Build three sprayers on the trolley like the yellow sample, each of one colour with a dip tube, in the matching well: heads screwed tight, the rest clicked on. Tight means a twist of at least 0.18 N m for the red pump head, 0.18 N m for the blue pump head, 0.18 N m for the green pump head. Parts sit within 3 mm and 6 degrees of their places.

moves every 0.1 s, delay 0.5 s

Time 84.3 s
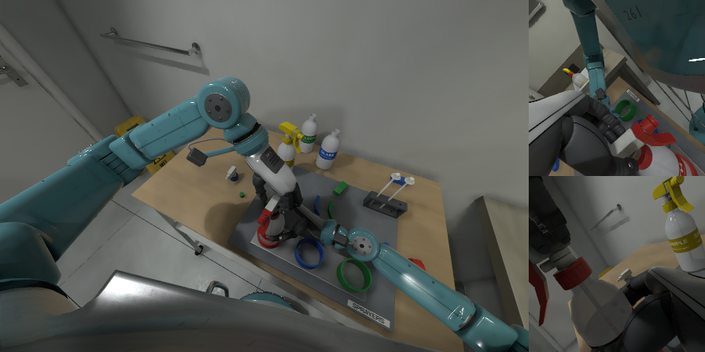C552 R504617300406531483482500598060t515507624i522582626m504582625e602598231 L504586299500600501415500553032t515477625i521430625m504430625e421567311

Rt501532495 Lt500495500i500505500m500505500
Lt500495500i500505500m500505500
Lt500494500i500505500m500503500
Lt500494498i499503499m500502499
Lt501484494i499509496m500505497
Lt502474489i499516494m501509496
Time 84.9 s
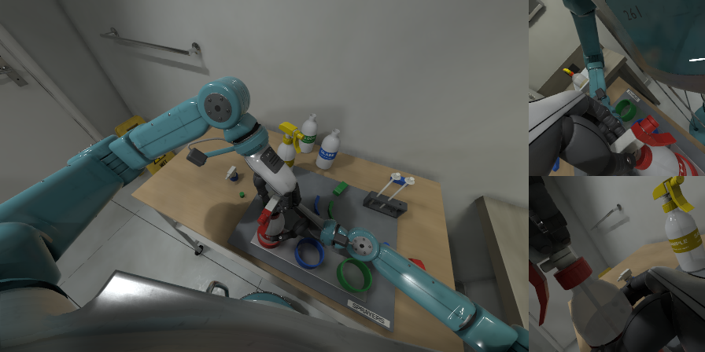C552 R504617300406531483482500598060t515508624i521581625m505582625e602598231 L504586299500600501415500553021t515470625i521435625m504435625e421567311

L500500500500501500500t503472488i499518493m501511496
L500500500500508500500i499518493
L500500500500516500500m500511496
L501500500500520500500
L501500500500520500500m500509496
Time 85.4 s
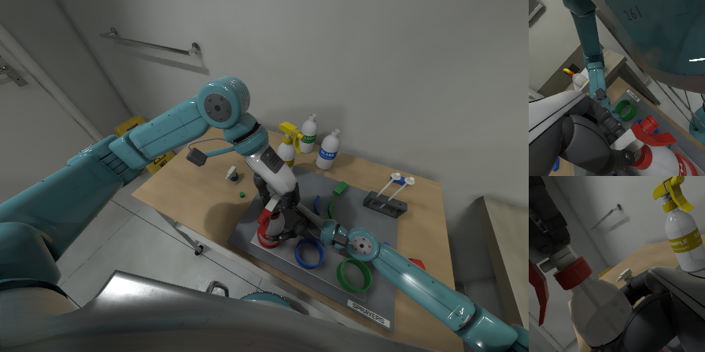C552 R504617300406531483482500598059t515507624i521581625m505582625e602598231 L504586299500600501415500553013t515466624i521438625m504438625e421567311

L500500500500520500500
L500500500500520501500
L500500499500520501500t498473488i499519492m500507496
L500500499500520500500
